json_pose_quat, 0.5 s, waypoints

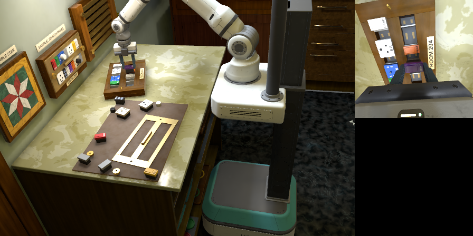R 655 -95 103, 0 0 -100, -96 -27 0, 46. Base. Camera -88 1347 940, 27 -75 -60, -96 -26 -9
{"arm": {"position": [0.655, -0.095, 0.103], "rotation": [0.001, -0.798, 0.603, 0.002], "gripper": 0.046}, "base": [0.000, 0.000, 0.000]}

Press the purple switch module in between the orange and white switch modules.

{"arm": {"position": [0.657, -0.106, 0.098], "rotation": [-0.001, -0.812, 0.584, 0.000], "gripper": 0.036}}
